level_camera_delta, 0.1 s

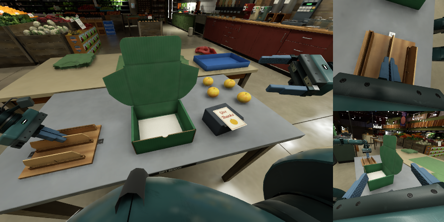R 296 140 311, -96 7 26, 23 -29 93, 110. L -382 350 228, 56 82 13, 23 0 -97, 2. Base. Head -13 43. Camera 415, 0 69 73, 100 0 0

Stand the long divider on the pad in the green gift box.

R500500500 L508479501500500500498 B500500500
